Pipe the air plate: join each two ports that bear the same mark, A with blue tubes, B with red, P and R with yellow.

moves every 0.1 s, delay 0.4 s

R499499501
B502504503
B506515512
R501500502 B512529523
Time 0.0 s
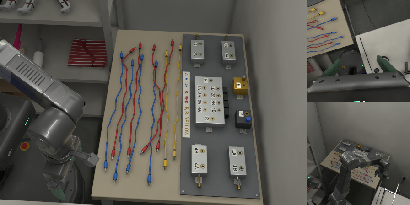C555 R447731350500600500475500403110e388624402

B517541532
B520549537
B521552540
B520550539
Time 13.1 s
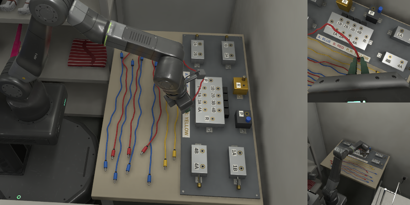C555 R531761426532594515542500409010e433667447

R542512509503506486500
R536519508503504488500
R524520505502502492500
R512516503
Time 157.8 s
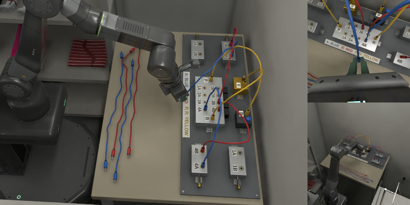C555 R528761437537592515537500407011e428663452

R524513507505504485500
R523520506504503487500
R516518504502502492500
R509513503
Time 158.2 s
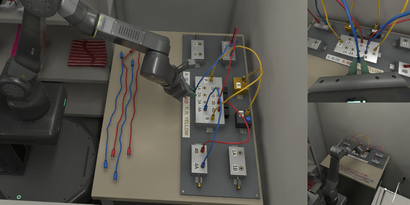C555 R537761441560578518530500405011e428663452

R503507502500499499500
hold
R499499500500500500500
hold
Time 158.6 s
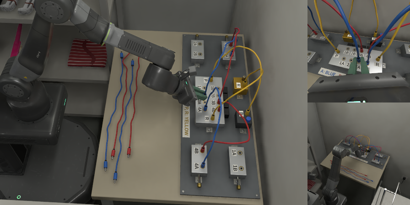C555 R547769443574565519525500403011e436668451

hold
hold
hold
hold
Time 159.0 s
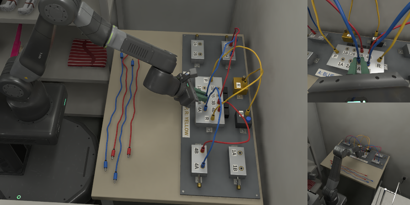C555 R548770444574564519525500403011e438669450

R499500501
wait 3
R499502501
R499506502501500500500
R499507501
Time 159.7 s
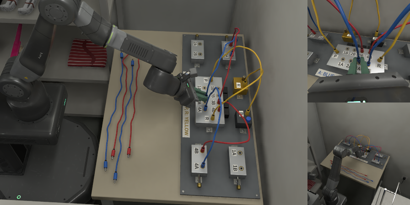C555 R548771444574564519525500403011e438669450

R499505500
R499505500
R499506501
R499506501
hold
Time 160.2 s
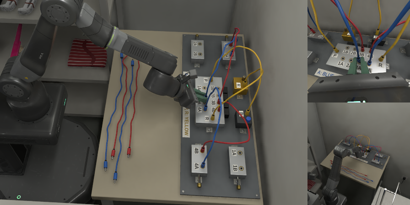C555 R548773444574564520525501403011e439670450

hold
R499508501500500502500
R498513500
R498515500500500503500
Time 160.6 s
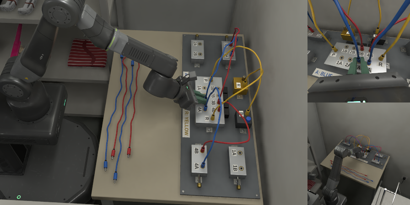C555 R548775444574564520525500403011e440671450

R498516500500500504500
R498519500499500505500
R498521500
hold
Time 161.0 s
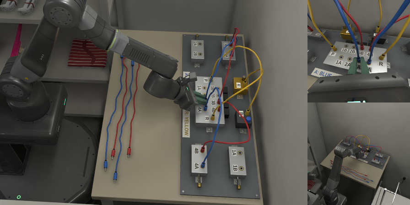C555 R548776444574564519525500403011e441671449

hold
R498510500500499503500
R499500500501499501500
R499498500
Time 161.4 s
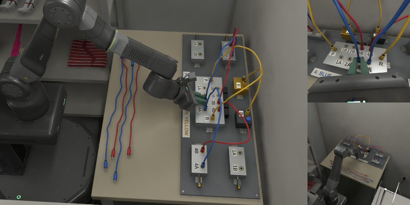C555 R548776444575564519525500403011e442671449

hold
hold
hold
hold
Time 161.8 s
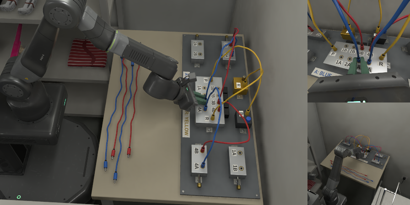C555 R548776444574564520526501403011e441671449

R499497500
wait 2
R498498500
R498500500500501499510
hold
